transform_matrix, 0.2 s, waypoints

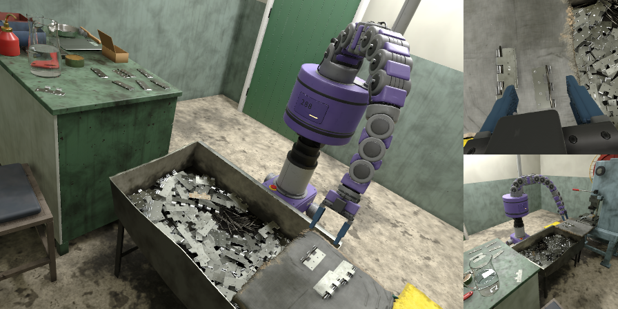R 593 382 735, 45 5 -89, 5 -100 -3, 72. Base. Camera 1406 529 1344, -71 -49 -50, -66 71 24
matrix: 0.894 0.047 0.446 0.593 0.029 -0.998 0.047 0.382 0.448 -0.029 -0.894 0.735; gripper: 0.072
base: 0.000 0.000 0.000

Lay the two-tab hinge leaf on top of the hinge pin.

matrix: 0.869 0.119 0.480 0.626 0.059 -0.989 0.138 0.393 0.491 -0.092 -0.866 0.751
